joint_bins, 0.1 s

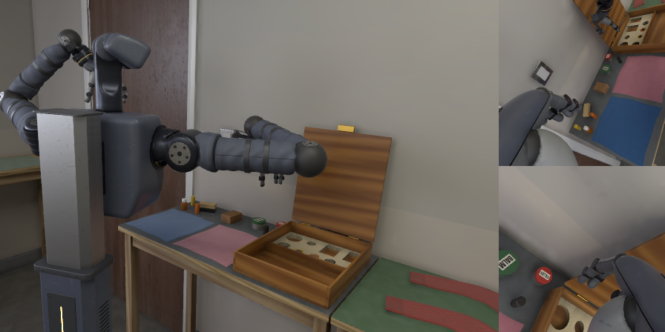R joints 1 90 10 133 64 -93 65, 400 -410 227, -12 -10 -99, 89 -45 -6, 79, tips 15 -1 124, 24 92 126, 6 95 125, -10 40 66, -21 39 59. L joints 111 60 -46 119 -52 95 -162, 300 181 483, -1 -4 -100, -47 88 -3, 96, tips 15 12 123, 21 -106 124, 4 -106 125, -13 -107 122, -28 -104 102. Torso joints 697. Base. Camera -856 -607 564, 95 21 -22, 23 -97 6

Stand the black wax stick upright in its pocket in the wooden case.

125 116 127 128 117 130 123 186 128 129 128 128 126 129 128 124 128 128 128 128 128 128 128 128 128 128 128 128 128 128 255 128 128 128 128 128 128 128 128 128 128 128 128 128 128 128 128 128 128 128
